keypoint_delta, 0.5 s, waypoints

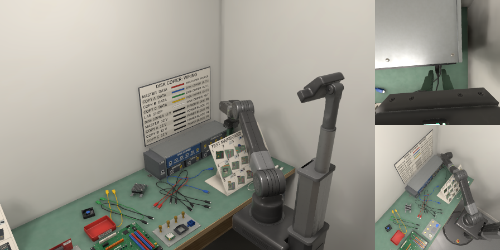R 243 1071 2001, -11 98 14, 76 0 65, 20. Base. Camera 1189, -2 44 90, 100 4 0

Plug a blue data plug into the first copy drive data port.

R492490422497498527522498508 B500500500
